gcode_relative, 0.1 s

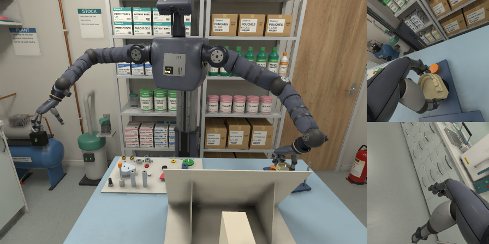R 475 -540 186, 0 0 -100, 91 -42 0, 96, tips 15 -12 123, 21 106 124, 4 106 125, -13 107 122, -28 104 102. L 268 591 67, 1 -1 -100, 71 70 0, 56, tips 15 -13 124, 24 -86 125, 6 -82 125, -10 -42 56, -22 -41 51. Base. Camera 1217 436 615, -88 -30 -37, -33 94 1

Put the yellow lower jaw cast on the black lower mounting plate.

T2 G91 G1 X-0.3 Y0.1 Z-3.8 A0.0 B0.0 C0.0 S41.5
